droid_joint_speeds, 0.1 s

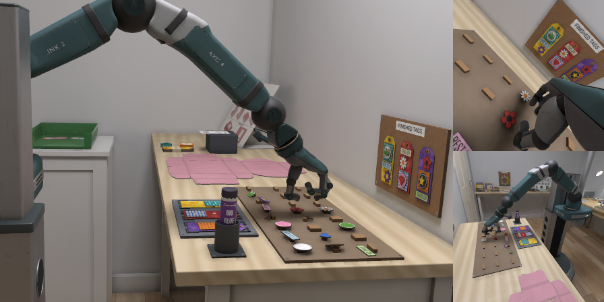R joints 85 50 81 13 1, 134 -685 31, 1 1 -100, 7 -100 -1, 21, tips 16 22 106, 17 73 107, 6 44 75. Torso joints 595. Base. Camera -951 -278 343, 97 -19 -17, -18 -98 4

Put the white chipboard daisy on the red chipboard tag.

[-0.04, 0.48, -0.94, 0.47, 0.00, 0.78, 0.000, 0.000, 0.000, 0.000, 0.000, 0.000, 0.000, 0.000, 0.000, 0.001, 0.000, 0.000, 0.00]
